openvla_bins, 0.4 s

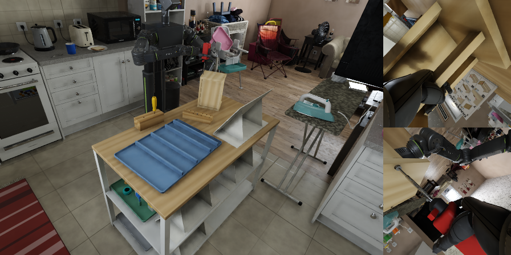R 131 -510 1546, 94 28 -18, 29 -42 86, 29, tips 9 0 106, 23 46 100, 4 38 100, -12 40 99, -25 50 90. L 220 -307 1715, 91 29 -30, 42 -60 68, 0, tips 17 -64 75, 20 -49 101, 5 -30 74, -9 -21 60, -24 -89 85. Base. Camera 1646, 7 -82 -57

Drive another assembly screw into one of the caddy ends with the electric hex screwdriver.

128 130 129 128 129 127 47 128 128 128 128 128 128 128 128 128 128 128 128 128 128 128 128 128 128 129 124 127 0 128 128 128 128 128 128 128 128 128 128 128 128 128 128 128 128 128 128
